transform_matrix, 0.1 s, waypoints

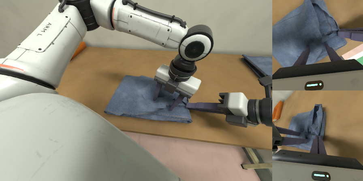R 443 -25 846, 17 69 -71, 34 -72 -61, 2. L 396 78 845, 3 7 -100, -4 -100 -7, 70. Base. Head 35 48. Camera 135 45 1184, 55 38 -74, 57 -82 0
right matrix: 0.926 0.339 0.167 0.443 0.139 -0.715 0.685 -0.025 0.351 -0.611 -0.709 0.846; gripper: 0.002
left matrix: 0.999 -0.039 0.029 0.396 -0.041 -0.997 0.070 0.078 0.026 -0.071 -0.997 0.845; gripper: 0.070
base: 0.000 0.000 0.000
head: 0.611 0.837

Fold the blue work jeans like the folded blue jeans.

right matrix: 0.922 0.347 0.170 0.443 0.142 -0.715 0.685 -0.026 0.359 -0.607 -0.709 0.847; gripper: 0.000
left matrix: 0.998 -0.040 0.045 0.396 -0.042 -0.997 0.065 0.078 0.042 -0.067 -0.997 0.840
head: 0.608 0.836
